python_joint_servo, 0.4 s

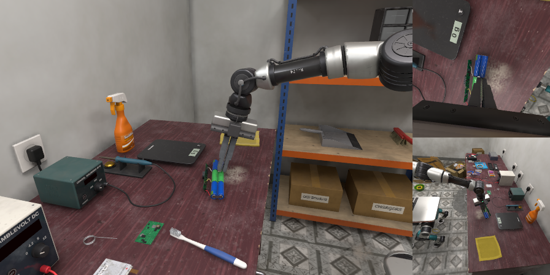R joints 31 83 48 32 136 -63 68, 744 -216 34, 23 6 -97, -95 -22 -24, 4. Torso joints 162. Camera 576 486 440, 27 -88 -39, -96 -29 -3
arm.servo_j([0.540, 1.446, 0.833, 0.559, 2.375, -1.098, 1.184])
arm.gripper.move(0.004)
torso.move(0.162)

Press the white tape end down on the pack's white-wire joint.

arm.servo_j([0.523, 1.459, 0.826, 0.536, 2.369, -1.103, 1.185])
arm.gripper.move(0.007)
